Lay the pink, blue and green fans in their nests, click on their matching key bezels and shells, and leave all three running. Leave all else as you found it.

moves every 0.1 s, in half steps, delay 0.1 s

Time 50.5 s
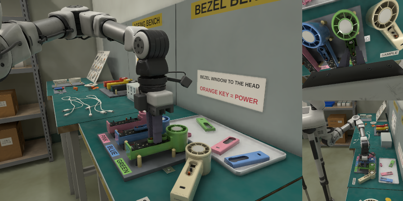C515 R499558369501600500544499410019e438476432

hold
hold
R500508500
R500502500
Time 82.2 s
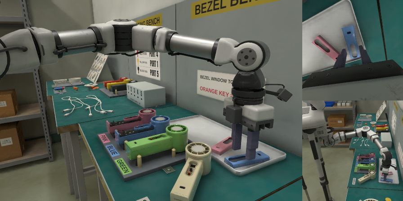C515 R553567363501600500527500404039e478491411

R500522500
R502510500
hold
R500500500
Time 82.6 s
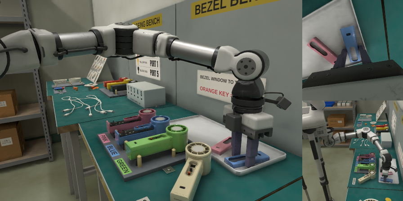C515 R553571363500600501527500404039e478493411

R500500500500500500483
hold
hold
hold
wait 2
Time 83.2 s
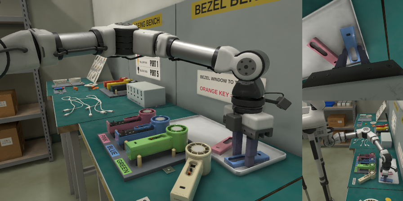C515 R553572363501600501527500404033e478493411

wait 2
R498490500
R498476500500502500500
R492448502500510500500
R484426506500520500500
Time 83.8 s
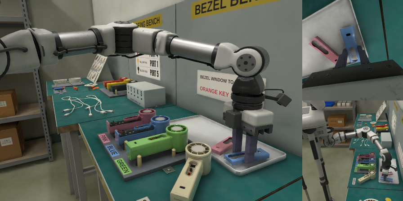C515 R553568363501600500526500403033e478492411

R468412512500540498500
R452414519500560498500
R440434523500576498500
R436460525500582500500
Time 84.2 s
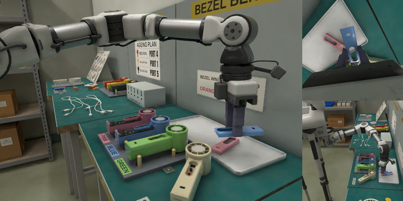C515 R546551366502600500494500400033e472484415

R434484525500584500500
R436496525500584500500
R434502525500584500500
R436500527498584500500
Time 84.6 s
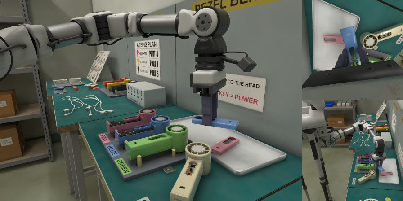C515 R533548371503600499440501420033e460482424

R434500527498584500500
R434500527498584500500
R434502525498584500500
R436502525498584500500
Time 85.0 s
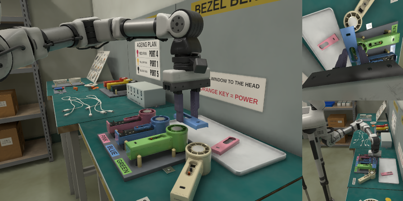C515 R519548376502600496406500467033e447485431

R436502525498584500500
R436500527498584502500
R436500525498584502500
R434500525498584502500
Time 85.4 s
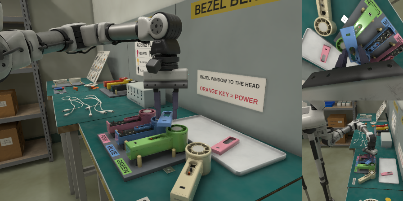C515 R506548381499600495403500525033e435489436

R434502525498584502500
R436504527500584502500
R442516523500576502500
R452528519500564502500
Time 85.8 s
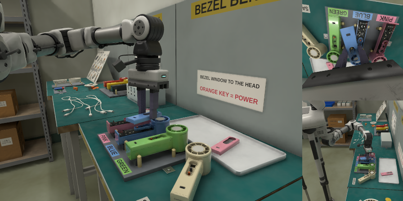C515 R493548386495600495433500574033e422492438

R468528512500542502500
R482522506500524502500
hold
R498504502
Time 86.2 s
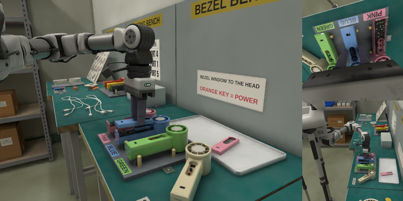C515 R487553388493600497455500589033e416496439

R500500502500500500500
hold
hold
R502508500
R504516502
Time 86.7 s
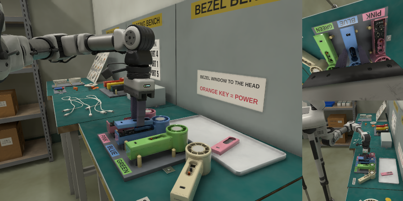C515 R487554388493600497455500590033e415496439

R504520502
R504518502500500498500
R502514500504498490500
R500514500508496484500
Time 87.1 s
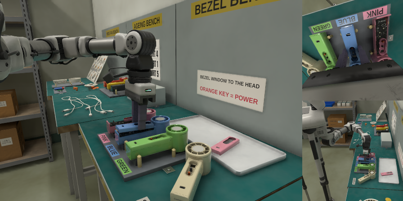C515 R488557389493600497455500590033e416498439

R500510500506498488500
R500504500502502494500
R500504502500506498500
hold
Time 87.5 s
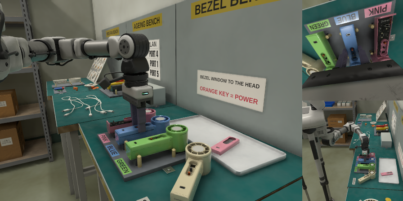C515 R488558388501600500455500589033e413499439

R500510502
R500516502500498502500
R500522502
R500528500
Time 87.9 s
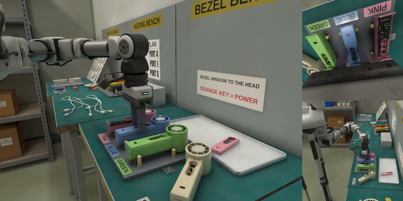C515 R488559389501600500456501590033e413499439

R500530500
hold
hold
R500516502500500500500
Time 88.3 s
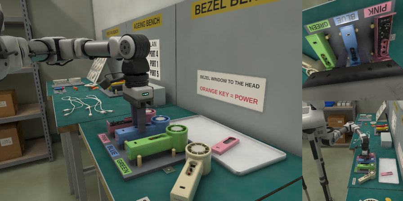C515 R488559389500600500455500590033e413499439

R500504500
R500498500
R500494500
R500492500
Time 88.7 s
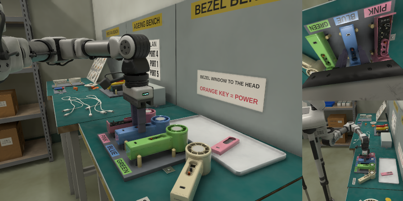C515 R488559389500600500455500590033e413499439

hold
hold
hold
R500504500
R500508500500500502513
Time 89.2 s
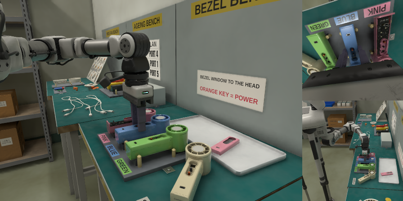C515 R488558389500600500455500590033e413498439

hold
R500502502500500500500
hold
R500502500
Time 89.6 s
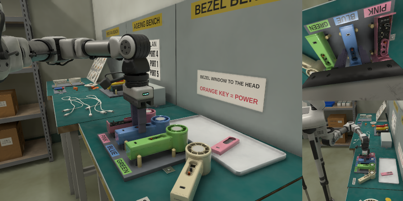C515 R488559389500600500455500590044e413498439

hold
hold
hold
R500492500
R500480500
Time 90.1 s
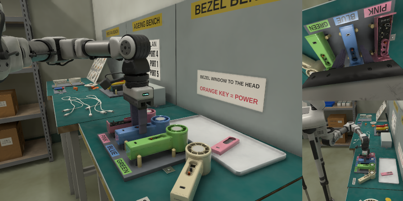C515 R488559389500600500455500590046e413499439

R508462500500498500500
R518450498
R544458496500496500500
R568476493500492500500
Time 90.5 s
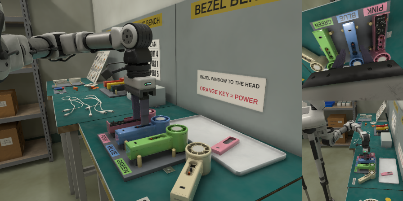C515 R491551389500600500454500589046e415495439

R588492491500490500500e588502491
R600498489500488500500e596500485
R604500489500488498500e596498479
R606500489500488498500e592498475
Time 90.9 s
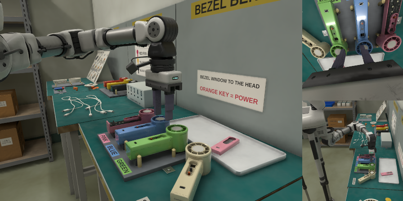C515 R509549387499600500448500585046e431494437

R606502489500488498500
R606510489500488500500
R606526489500488498500
R604546489500488498500
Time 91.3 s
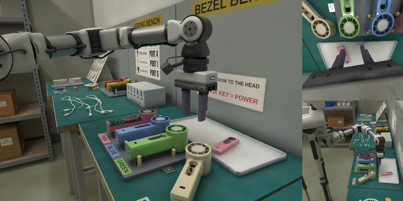C515 R530551384499600500441499581046e450493431

R592560491500488498500
R576562493500490498500
R550546497
R526528500
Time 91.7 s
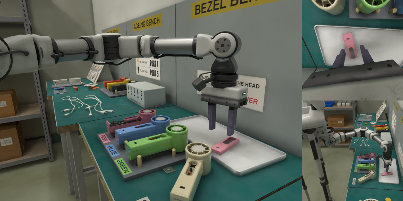C515 R547562383499600500435500576046e465498423

hold
R502504500
hold
hold
hold
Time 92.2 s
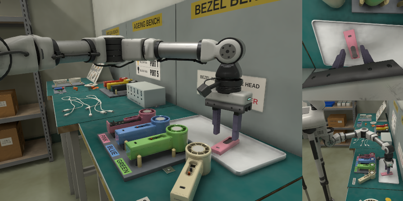C515 R549564383500600500435500576046e467500421

R500504500500498500500
R500512500
R500526500
R500536500
R500532500
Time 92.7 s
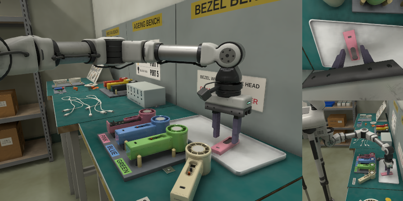C515 R549568383500600500435500576046e467501421

R500520500
hold
R500504500
hold
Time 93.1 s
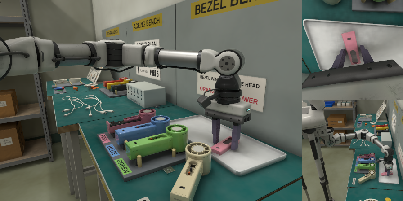C515 R549571383500600500435500576046e467504421

R500502500500500502476
hold
hold
hold
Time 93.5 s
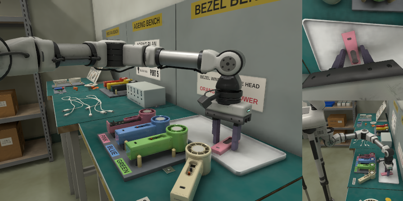C515 R549572383499600500435499576041e468504421

hold
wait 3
R500492500
R498480500
R492456502
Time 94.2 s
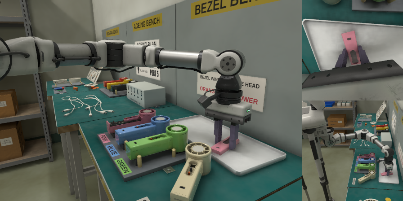C515 R549571383499600500435499576033e468504421

R482436506500502500500
R460420512500504500500
R436420521500508502500
R416430527498508502500e428470541
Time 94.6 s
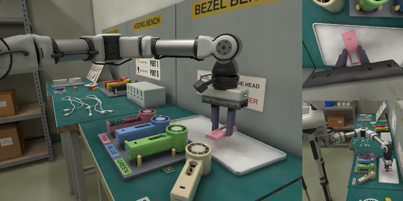C515 R545560384499600500435500576033e464498423

R406446531498510504500e416480543
R400470533498510504500e410490541
R400486533498510504500e408498537
R398498533498510504500
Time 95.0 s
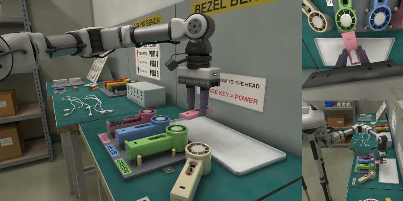C515 R527548390498600499441500580033e448493432

R400502533498510504500
R400504533498510504500
R400502533498510504500
R400500533498510504500
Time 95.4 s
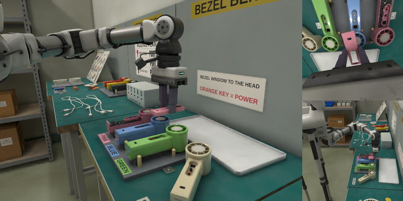C515 R507548396497600498446500584033e428494438

R400500533498508504500
R402504533498508504500
R408508531498508504500
R424518525498508502500
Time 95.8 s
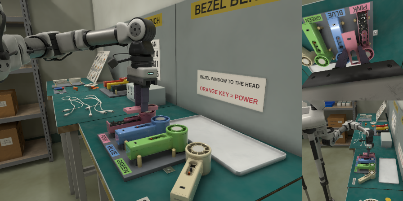C515 R487548403495600497451500587033e407495439

R444528517498506502500
R468528510
R486520506
hold
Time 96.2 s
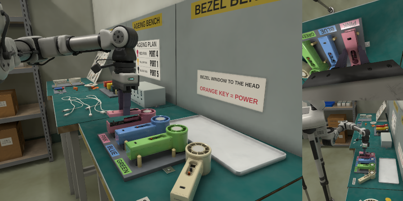C515 R475552407493600496455501589033e393498437

hold
hold
R502508500
R504516502502500500500
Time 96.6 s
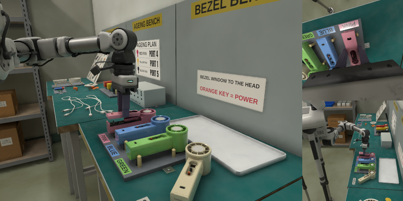C515 R475554407493600496455501589033e393499437

R506520502
R504516502
R502516502504498492500
R500516500508496484500
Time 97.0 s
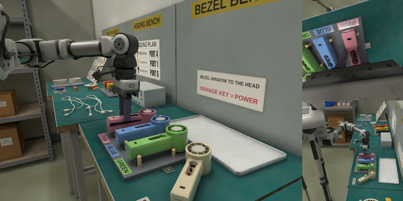C515 R476557407493600497455500589033e394500437

R500512498506500486500
R500504500
R500504502500504498500
R500506502502506498500
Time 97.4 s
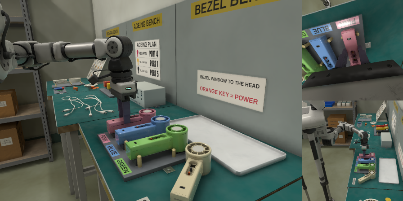C515 R476559407501600500455500589033e390502436

R500510502500502500500
R500518500500498502500
R500524500
R500528500500498502500
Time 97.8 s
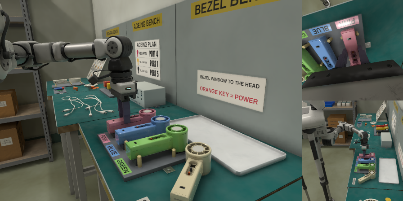C515 R476559407501600500456500590033e389502436

R500530500
hold
R500528502500500500500
hold
hold
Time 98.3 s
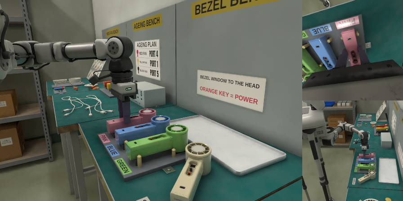C515 R475559407500600500456500590033e390502436

R500512500
R500500500
R500498500500504498500
R500498502502506498500
R500500500502502498500
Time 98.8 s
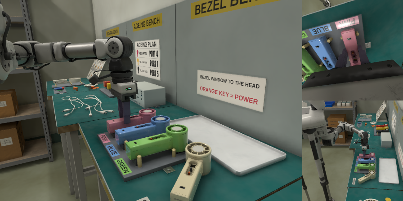C515 R476559407500600500456500590033e389502436

R500500500502498498500
R502500500500494498500
R502502500500492498500
R500508500500498500500
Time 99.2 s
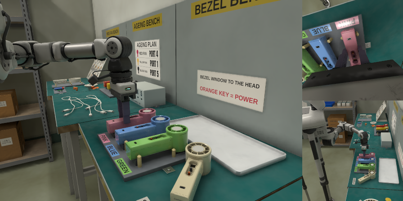C515 R475559407501600500455500589033e389502436

R500514500500504500500
R500520502500504500500
R500524502
R500526502
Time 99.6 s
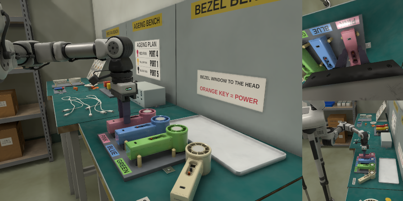C515 R476559407500600500455500589033e390501436

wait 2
R500516502500502500500
R500506502
R500498502
R498494500
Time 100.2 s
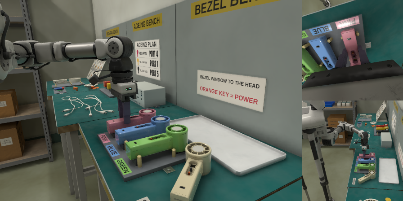C515 R476559407500600500456500590033e390501436

R498492500
hold
hold
hold
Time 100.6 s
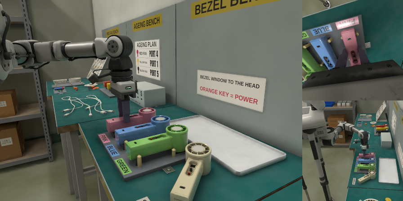C515 R475558407500600499456500590033e389501436

R500504500
R500508500500500502513
R500508500
hold
hold
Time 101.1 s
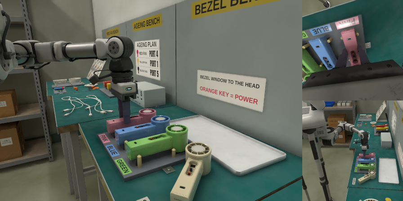C515 R475559407499600500456500590035e390501436

hold
hold
R500492500
R500482500e500496502
R502478502e502498502
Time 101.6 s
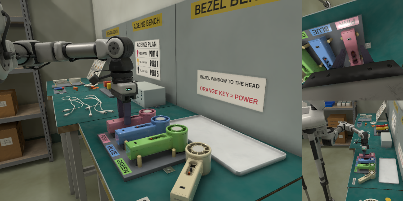C515 R475559407499600499456500590046e390501436

R506480502500500498460
R506488502500500498460
R502494502500500500460
R500500500500500500460
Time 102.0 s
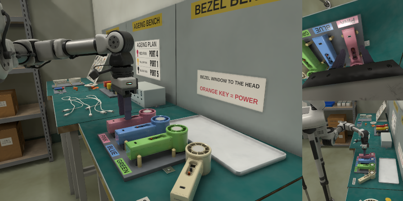C515 R476555408500600500456500590044e390500436

R500500500500500500471
hold
hold
hold
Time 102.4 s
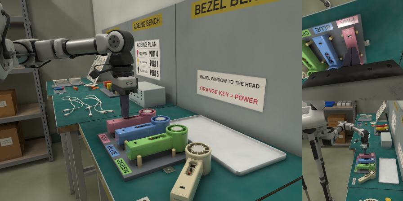C515 R476555408500600499456500590002e391500436

hold
hold
R500508500
R500514500
R500514500
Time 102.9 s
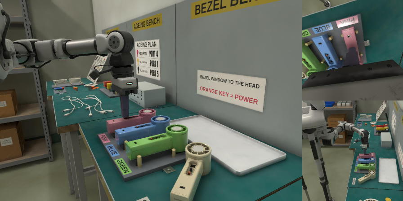C515 R476556408500600500456500590000e391500436

R500510500
R500508500
hold
hold
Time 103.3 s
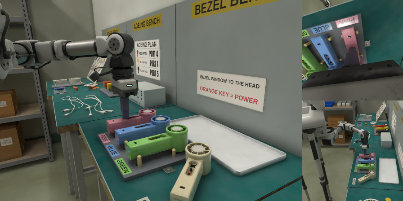C515 R476556408500600500456500590000e390501436

R500500500
R500494500
R502490498
R504488492
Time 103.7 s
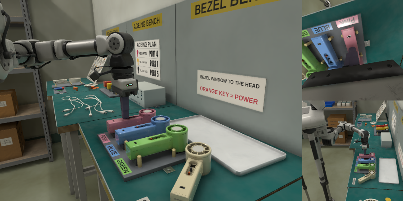C515 R476556408500600500456500590000e390501436

R512490476
R522492458
R533496438
R539498428
